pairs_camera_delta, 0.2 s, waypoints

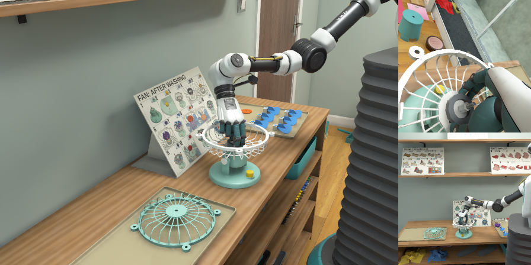R 114 27 1156, 3 91 41, 22 40 -89, 44, tips 15 15 124, 24 74 125, 6 74 125, -10 41 57, -21 40 52. Base. Camera 627, -2 -91 -41

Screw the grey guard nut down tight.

position x=+0 y=+0 z=+0 rotation rx=+1.0 ry=+35.6 rz=+16.1 grip=-14 thumb thumb_x=+3 thumb_y=+22 thumb_z=-4 index index_x=-1 index_y=-11 index_z=-2 middle middle_x=+0 middle_y=-11 middle_z=-3 ring ring_x=-1 ring_y=+0 ring_z=+0 little little_x=+0 little_y=+0 little_z=-1 | base forward=+0 left=+0 turn_left=+0.0
